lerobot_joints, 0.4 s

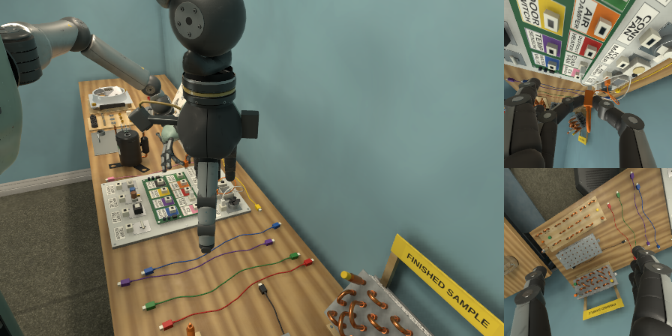R joints 141 20 -127 94 -71 46 65, 540 -146 522, 0 0 -100, 0 100 0, 126, tips 0 -75 145, 23 74 147, 0 74 147, -23 74 147. L joints 87 96 -129 82 -26 40 -50, 375 574 151, 41 -50 -76, 75 67 -4, 6, tips 0 14 144, 23 -78 145, 0 -11 145, -23 -77 145. Torso joints 928. Base. Camera 574 -517 807, 4 85 -53, 100 -2 5
{"right_j1.pos": 140.7, "right_j2.pos": 20.0, "right_j3.pos": -127.5, "right_j4.pos": 93.7, "right_j5.pos": -71.4, "right_j6.pos": 45.6, "right_j7.pos": 65.3, "right_grip.pos": 100, "right_thumb_x.pos": 0.0, "right_thumb_y.pos": -75.3, "right_thumb_z.pos": 145.1, "right_index_x.pos": 23.0, "right_index_y.pos": 73.6, "right_index_z.pos": 146.7, "right_middle_x.pos": 0.0, "right_middle_y.pos": 73.6, "right_middle_z.pos": 146.7, "right_ring_x.pos": -23.0, "right_ring_y.pos": 73.6, "right_ring_z.pos": 146.7, "left_j1.pos": 86.6, "left_j2.pos": 96.3, "left_j3.pos": -128.6, "left_j4.pos": 82.2, "left_j5.pos": -25.7, "left_j6.pos": 40.3, "left_j7.pos": -50.2, "left_grip.pos": 5, "left_thumb_x.pos": 0.0, "left_thumb_y.pos": 13.6, "left_thumb_z.pos": 144.2, "left_index_x.pos": 23.0, "left_index_y.pos": -77.9, "left_index_z.pos": 145.4, "left_middle_x.pos": 0.0, "left_middle_y.pos": -10.6, "left_middle_z.pos": 145.5, "left_ring_x.pos": -23.0, "left_ring_y.pos": -77.3, "left_ring_z.pos": 145.4, "t1.pos": 927.9, "forward.pos": 0.0, "left.pos": 0.0, "turn_left.pos": 0.0}

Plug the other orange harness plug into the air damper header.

{"right_j1.pos": 140.9, "right_j2.pos": 20.2, "right_j3.pos": -127.4, "right_j4.pos": 94.0, "right_j5.pos": -71.5, "right_j6.pos": 45.6, "right_j7.pos": 65.4, "right_grip.pos": 100, "right_thumb_x.pos": 0.0, "right_thumb_y.pos": -75.3, "right_thumb_z.pos": 145.1, "right_index_x.pos": 23.0, "right_index_y.pos": 73.6, "right_index_z.pos": 146.8, "right_middle_x.pos": 0.0, "right_middle_y.pos": 73.6, "right_middle_z.pos": 146.8, "right_ring_x.pos": -23.0, "right_ring_y.pos": 73.6, "right_ring_z.pos": 146.8, "left_j1.pos": 60.2, "left_j2.pos": 79.7, "left_j3.pos": -123.8, "left_j4.pos": 53.0, "left_j5.pos": -3.9, "left_j6.pos": 69.1, "left_j7.pos": -53.6, "left_grip.pos": 0, "left_thumb_x.pos": 0.0, "left_thumb_y.pos": -12.4, "left_thumb_z.pos": 129.7, "left_index_x.pos": 23.0, "left_index_y.pos": -77.7, "left_index_z.pos": 145.5, "left_middle_x.pos": 0.0, "left_middle_y.pos": 26.4, "left_middle_z.pos": 121.0, "left_ring_x.pos": -23.0, "left_ring_y.pos": -76.4, "left_ring_z.pos": 145.6, "t1.pos": 927.5, "forward.pos": 0.0, "left.pos": 0.0, "turn_left.pos": 0.0}
